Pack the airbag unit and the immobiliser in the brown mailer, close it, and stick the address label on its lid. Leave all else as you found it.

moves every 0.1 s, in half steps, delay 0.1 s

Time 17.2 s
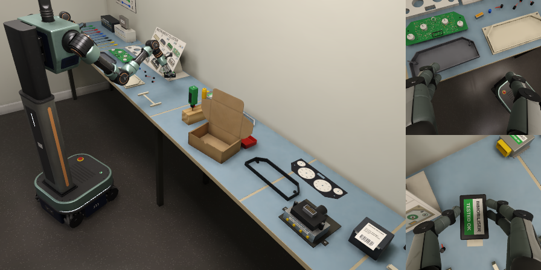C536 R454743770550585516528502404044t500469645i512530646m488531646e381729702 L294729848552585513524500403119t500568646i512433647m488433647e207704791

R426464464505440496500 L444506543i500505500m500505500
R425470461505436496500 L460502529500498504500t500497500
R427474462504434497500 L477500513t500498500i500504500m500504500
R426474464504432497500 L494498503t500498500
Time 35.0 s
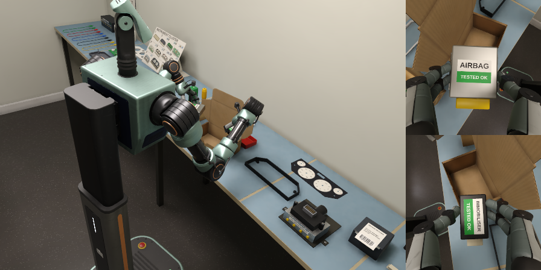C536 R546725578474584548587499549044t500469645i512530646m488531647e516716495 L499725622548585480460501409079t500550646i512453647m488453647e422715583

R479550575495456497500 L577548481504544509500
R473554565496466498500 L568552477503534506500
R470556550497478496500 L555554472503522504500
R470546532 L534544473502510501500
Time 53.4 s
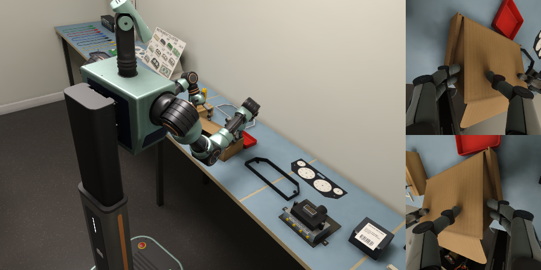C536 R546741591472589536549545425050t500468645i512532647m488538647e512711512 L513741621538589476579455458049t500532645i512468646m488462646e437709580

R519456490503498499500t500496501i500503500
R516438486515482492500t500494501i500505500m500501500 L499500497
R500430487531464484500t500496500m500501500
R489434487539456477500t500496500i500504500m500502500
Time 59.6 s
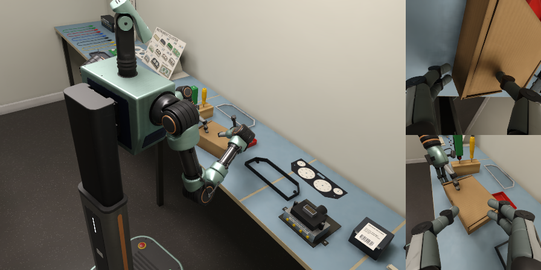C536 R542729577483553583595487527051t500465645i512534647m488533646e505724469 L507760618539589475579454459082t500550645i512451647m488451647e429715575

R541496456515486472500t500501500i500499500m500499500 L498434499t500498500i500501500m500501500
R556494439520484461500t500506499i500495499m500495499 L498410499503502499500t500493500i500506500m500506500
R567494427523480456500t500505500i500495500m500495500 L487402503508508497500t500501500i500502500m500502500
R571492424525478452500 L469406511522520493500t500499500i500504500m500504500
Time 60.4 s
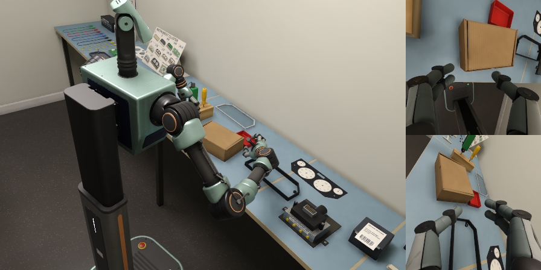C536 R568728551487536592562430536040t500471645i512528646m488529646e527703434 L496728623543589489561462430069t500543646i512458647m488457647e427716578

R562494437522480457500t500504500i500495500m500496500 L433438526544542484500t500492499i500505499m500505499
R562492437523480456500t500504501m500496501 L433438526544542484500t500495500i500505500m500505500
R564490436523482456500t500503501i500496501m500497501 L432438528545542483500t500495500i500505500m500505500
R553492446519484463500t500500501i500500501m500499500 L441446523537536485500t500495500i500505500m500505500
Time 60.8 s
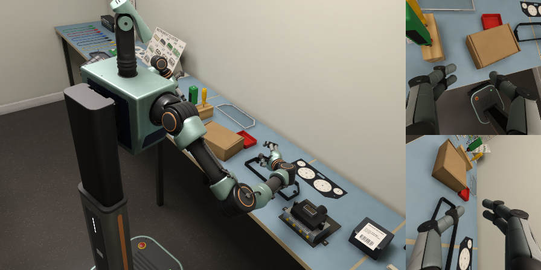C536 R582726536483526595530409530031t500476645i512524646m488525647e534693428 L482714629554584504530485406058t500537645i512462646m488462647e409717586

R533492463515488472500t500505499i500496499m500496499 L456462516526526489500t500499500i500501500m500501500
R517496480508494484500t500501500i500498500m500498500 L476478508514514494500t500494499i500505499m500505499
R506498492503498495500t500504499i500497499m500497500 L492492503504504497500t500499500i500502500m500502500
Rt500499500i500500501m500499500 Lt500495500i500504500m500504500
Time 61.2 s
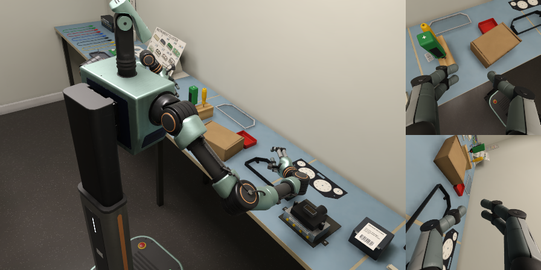C536 R589725529481521596511403523025t500479645i512521646m488522646e536692430 L474707633561579509514500401050t500533645i512466646m488466646e387712596

Lt500501500i500501500m500501500
Ri500501500 Lt500501500
hold
L494498499
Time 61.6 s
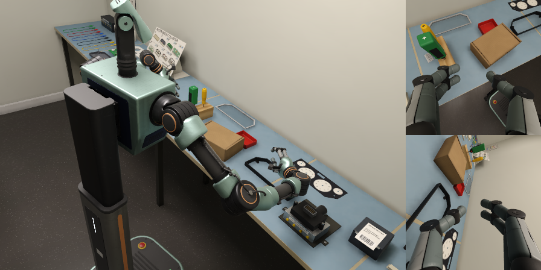C536 R589725529480521596511403523025t500478645i512521647m488521646e537692430 L475707633561579509514500401048t500533645i512468646m488468646e386711597

R496498500 L494498499
hold
hold
hold
B500497499
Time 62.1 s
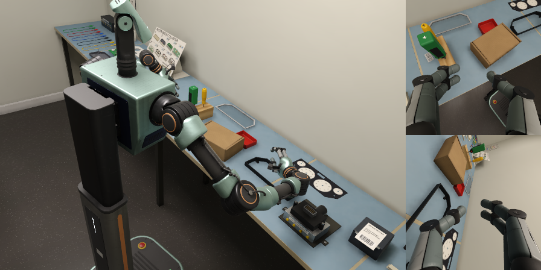C536 R589725529480521596511403523026t500478645i512521646m488521646e536692430 L474707633561579509514500401049t500533645i512468646m488468646e385711597

B501489497
B502479494
B503469492
B504460489
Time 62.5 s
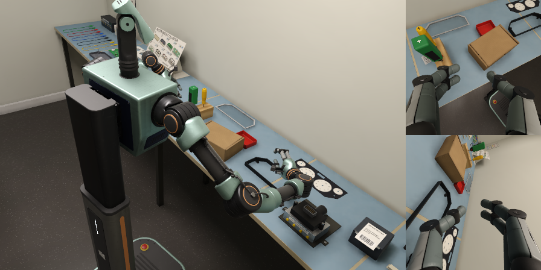C536 R593725524482521596511403523026t500478645i512521646m488521646e539692427 L480707629561579508513500401049t500533645i512468646m488468646e390711595

B504454487
B504446485
B504442484
B505438483
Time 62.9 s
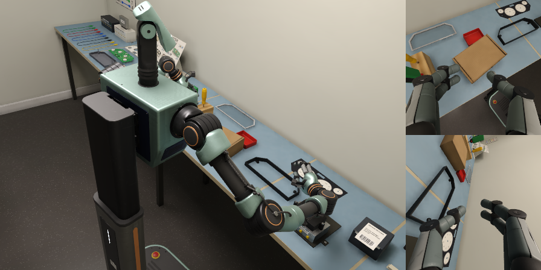C536 R612725504486521597513403523026t500478645i512521646m488521646e552692410 L503707613561579505509500400049t500533645i512468646m488468646e409711584

B506434482
L499498497 B506432481
B505432481
B505433481
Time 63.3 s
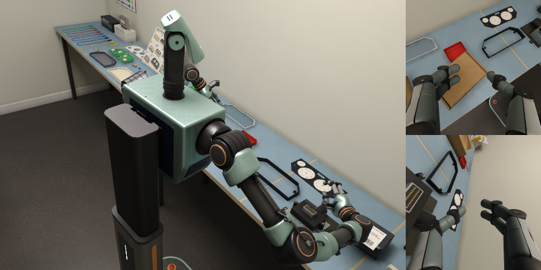C536 R636726475491521597514403522026t500478645i512521646m488521646e570692386 L533707591561579502503500400049t500533645i512468646m488468646e437711567

B505434482
B505438483
B505443484
B504451486
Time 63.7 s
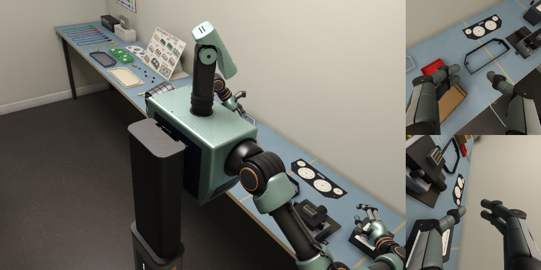C536 R656726446496521598515403521026t500478645i512521646m488521646e586692360 L560707567561579499498500400049t500533645i512468646m488468646e463711549

B504456487
B503464490
B502474493
B501482495
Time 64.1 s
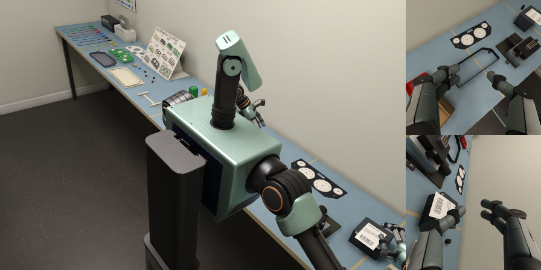C536 R669726427500521598516403520026t500478645i512521646m488521646e596692343 L577707552561579497494500400049t500533645i512468646m488468646e480711536

B501492497
hold
hold
hold
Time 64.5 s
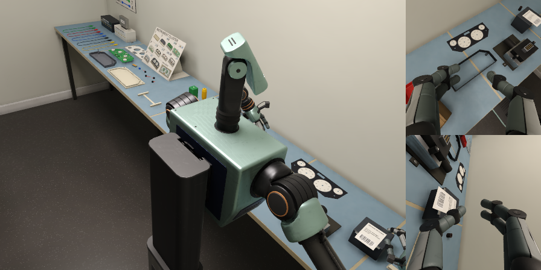C536 R671725424501521598516403520026t500478645i512521646m488521646e599692338 L579707549561579496493500400049t500533645i512468646m488468646e485711533

hold
hold
hold
hold
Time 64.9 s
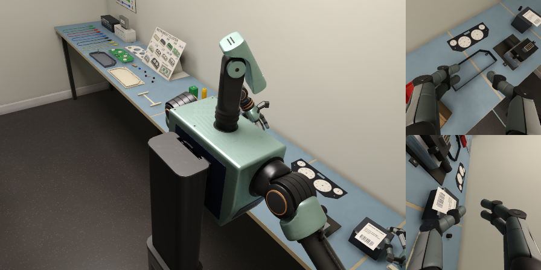C536 R671726424501521598516403520026t500478645i512521646m488521646e599692338 L579707549561579496493500400049t500533645i512468646m488468646e485711533

hold
R496518503
R495544504 Lt500497500i500503500m500503500
R494566508 Lt500495500i500504500m500504500
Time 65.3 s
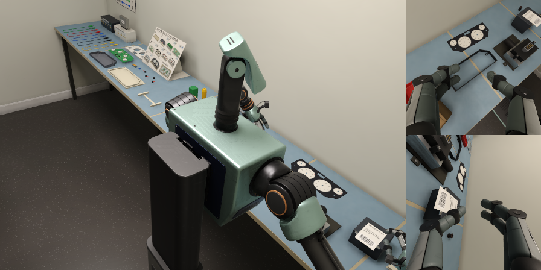C536 R671729424501521598516403520026t500478645i512521646m488521646e599693339 L579707549561579496493500400049t500533645i512468646m488468646e485711532

R495582509 Lt500498500i500503500m500503500
R495586509 Lt500498500i500502500m500502500
R494584512 Lt500491498i500507499m500507499
R494560517t500503499i500497499m500498499 Lt500496500i500504500m500504500
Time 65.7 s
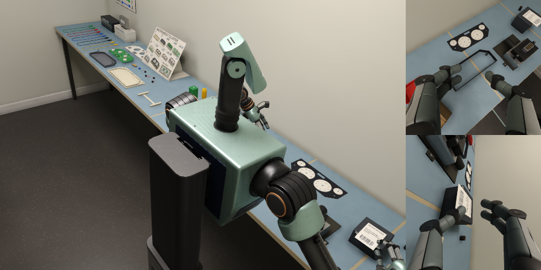C536 R670747426501520598516403520026t500478645i512521646m488521646e597704351 L579707549561579496493500400042t500530645i512471646m488471646e485711532

R494538524t500501500i500498500m500499500 Lt500496501i500504501m500504501
R497522532t500504499i500497499m500497499 Lt500498502i500503501m500504501
R499510538t500501501i500499501m500499501 Lt500497500i500504500m500504500
R499506538t500503500i500498500m500498500 Li500503499m500503499
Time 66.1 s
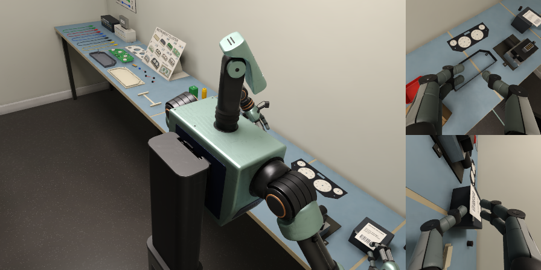C536 R669755433500520598516403520021t500480645i512519646m488519646e598709361 L579707549561579496493500400031t500524646i512476647m488476647e485711532

R499504533t500499501i500500501m500500501 Lt500490497i500508498m500507498
R500500518 Lt500497499i500502499m500502499
R498500504 Lt500492498i500506499m500507499
R498498499 Lt500503502i500498501m500499501
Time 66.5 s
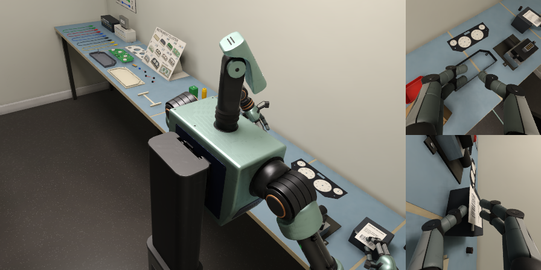C536 R670756438500521598516403520021t500480645i512519647m488519647e599710365 L579707549561579496493500400019t500518644i512482645m488481645e485711532

hold
Lt500505502
hold
R499498497
L498498499
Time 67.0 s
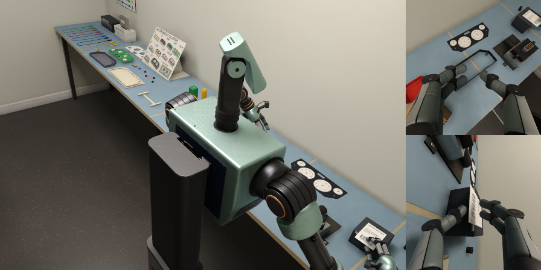C536 R670757438501521598516403520022t500480646i512519647m488519647e599710365 L579707549561579496493500400023t500521646i512480646m488481646e485711532

L499498497
hold
L498498499
hold
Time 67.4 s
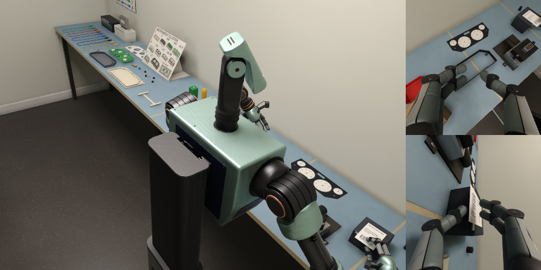C536 R670757438501521598516403520022t500480646i512519647m488519647e599710365 L580707549561579496493500400024t500521646i512480646m488481646e485711532

Rt500505500i500495500m500495500
hold
Rt500505500i500494500m500495500
Rt500505500i500494500m500495500
Rt500505500i500494500m500495500
Rt500505500i500494500m500495500
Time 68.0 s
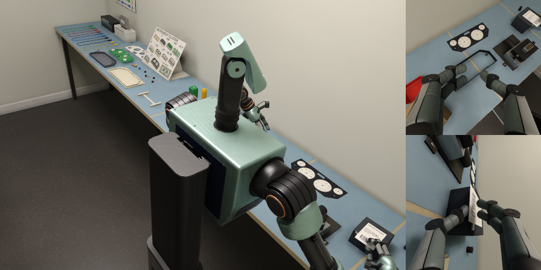C536 R670757438501521598516403520010t500485646i512513647m488514647e599710365 L580707549561579496493500400024t500521646i512480646m488481646e485711532

Rt500505500i500494500m500495500
Rt500505500i500494500m500495500
Rt500503500i500498500m500497500
Rt500507496i500493497m500494497
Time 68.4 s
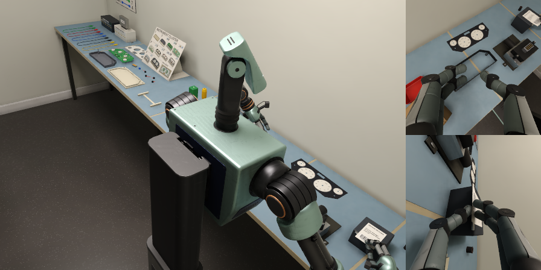C536 R670757438501521598516403520000t500491646i512507647m488508647e599710365 L580707549561579496493500400024t500521646i512480646m488481646e485711532

Rt500515492i500488494m500488494
Rt500521488i500483491m500484492
Rt500520489
R495494493
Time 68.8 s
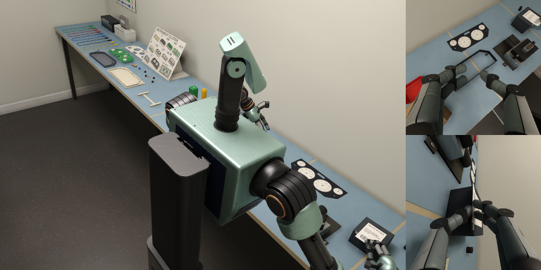C536 R670756438501521598516403520000t500493645i512506647m488507646e599710365 L580707549561579496493500400024t500521646i512480646m488481646e485711532

R485486485
R477472479
R480452483m500484493
R488434489t500516491m500484492
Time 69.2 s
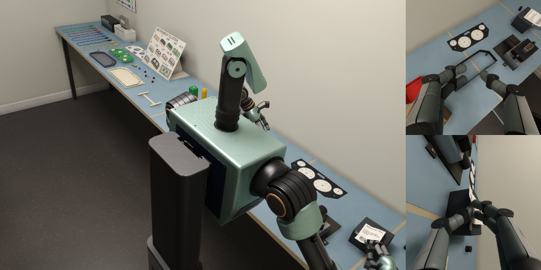C536 R668753436501521598516403520000t500495644i512504646m488506646e596710360 L580707549561579496493500400024t500521646i512480646m488481646e485711532

R488416496
R481416510
R473430526
R465454547
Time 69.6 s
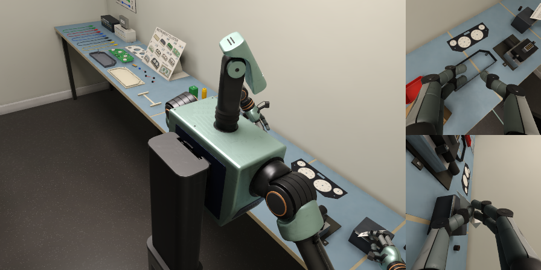C536 R665737436501521598516404521000t500495644i512504646m488506646e594703347 L580707549561579496493500400024t500521646i512480646m488481646e485711532

R457474570500502500500
R453488582499504502500
R450492589
R451494587500502500500
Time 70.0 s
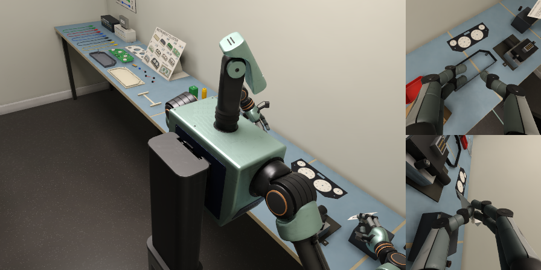C536 R656731450502522598517404521000t500495644i512504646m488506646e590707348 L580707549561579496493500400024t500521646i512480646m488481646e485711532

R451494587500504500500
R451494587499504502500
R451494587
R451494587497502501500
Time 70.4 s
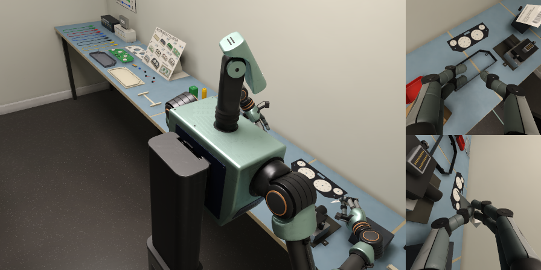C536 R646730470505522598518404520000t500495644i512504646m488506646e581718363 L580707549561579496493500400024t500521646i512480646m488481646e485711532

R451494587
R452494585500502500500
R452496583500502500500
R460496569497502501500
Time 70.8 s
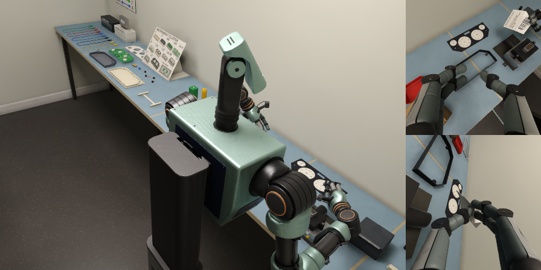C536 R636729490506522597519404521000t500495644i512504646m488506646e569725385 L580707549561579496493500400024t500521646i512480646m488481646e485711532

R471496552
R482496531500502500500
hold
hold
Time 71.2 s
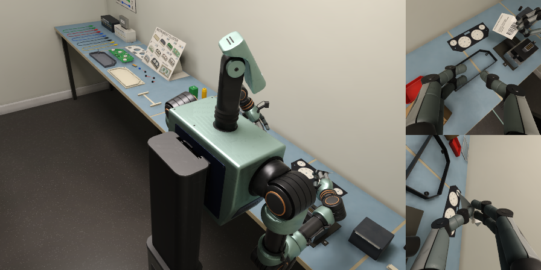C536 R630729502508523597520404521000t500495644i512504646m488506646e561725399 L579707549561579496493500400024t500521646i512480646m488481646e485711532

R500498496
hold
hold
hold
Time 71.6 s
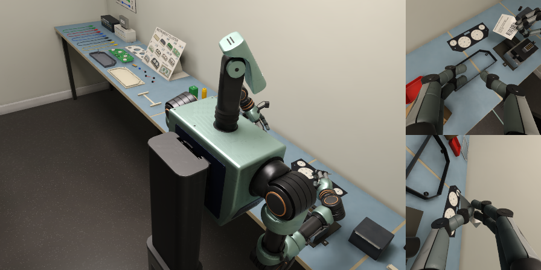C536 R629729502508523597520404521000t500495644i512504646m488506646e561725399 L579707549561579496493500400024t500521646i512480646m488481646e485711532

B500505501
B499513503
B498523506
Rt500515492m500484491 B497532508
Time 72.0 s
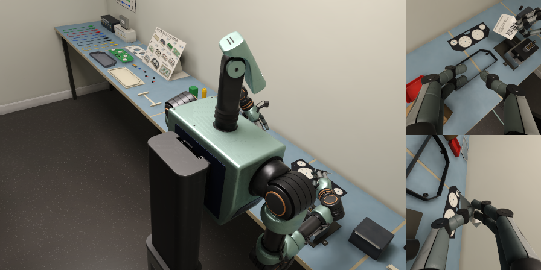C536 R628729504507523597520404521000t500495644i512504646m488506646e559725401 L578707550561579496494500400024t500521646i512480646m488481646e483711534

B497540510
B496546512
B495553514
B494558515
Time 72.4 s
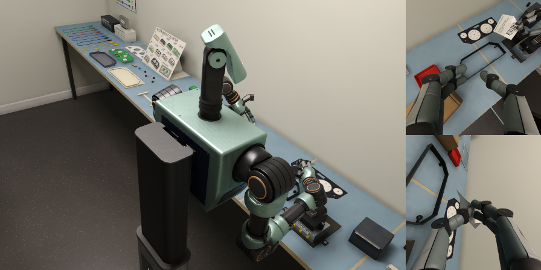C536 R614728521504523597519404522000t500495644i512504646m488505646e549725416 L563707566561579498497500400024t500521646i512480646m488481646e469711546

R496498500 B494562516
B494566517
B494567517
B494567517
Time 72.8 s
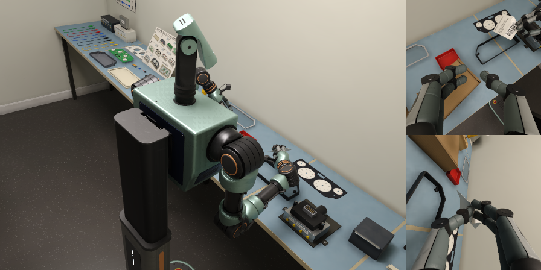C536 R591729546500523597518404523000t500495644i512504646m488505646e531725438 L537707589561579501502500400024t500521646i512480646m488481646e445711564

B494567518
B494566517
B494563516
B495557515
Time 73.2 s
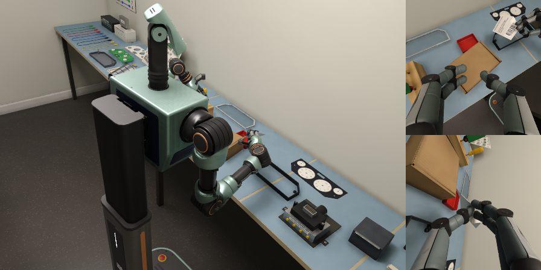C536 R565729573494523597517404524000t500495644i512504646m488505646e510725461 L509707612561579504507500400024t500521646i512480646m488481646e418711583

B495551514
B496544511
B497536509
B498528507
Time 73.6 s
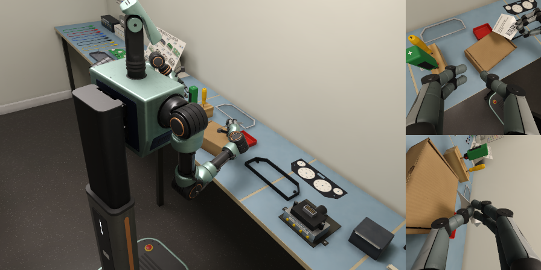C536 R542729593491523597516404525000t500495644i512504646m488505646e493725479 L485707630561579507511500401024t500521646i512480646m488481646e396711596

B498520506
B499511503
hold
hold
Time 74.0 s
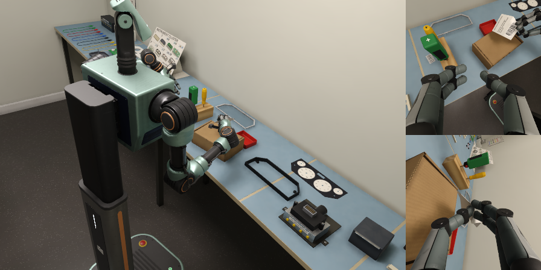C536 R533729600489523597515404525000t500495644i512504646m488505646e486725485 L475707637561579508513500401024t500521646i512480646m488481646e387711601

hold
hold
hold
R496502498 L518510496486496502500
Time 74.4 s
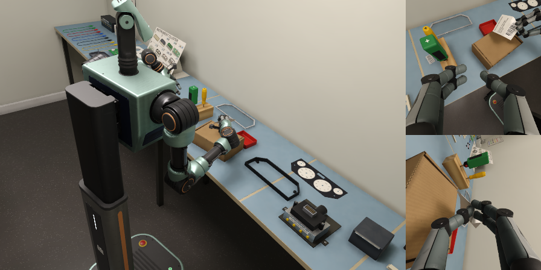C536 R534729600489523597516404525000t500495644i512504646m488505646e486725485 L476707636561579508513500401024t500521646i512480646m488481646e387711601

R499506497499500502500 L544524489469492504500
R504510497496500503500 L569536484456490507500
R504512497496500503500 L585544483446488508500
R502512496498500504500 L589546481443486506500
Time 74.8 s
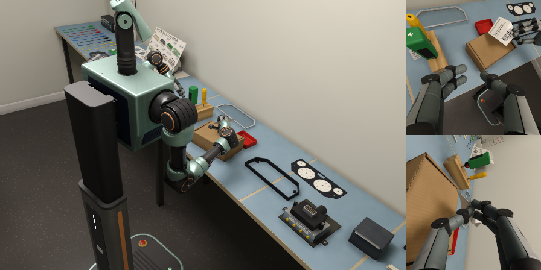C536 R534730600489524596516405526000t500495644i512504646m488505646e487725486 L484712634559581494518480404024t500521646i512480646m488481646e403714598

R499512497495500504500 L588548478440484507500
R497510496 L585550479440484507500
R497510496496500503500 L583548482442486508500
R499512497496500503500 L579546482447486506500
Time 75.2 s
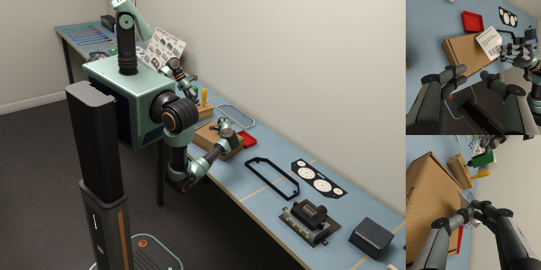C536 R534733600488526596519406528000t500495644i512504646m488505646e487725485 L504723629555575464530441425024t500521646i512480646m488481646e423711596

R499512497496500503500 L574544482452486507500
R497518496494500508500 L561542482464490504500
R495530493489500512500 L548540477479494502500
R495532493487500511500 L535534475490496502500
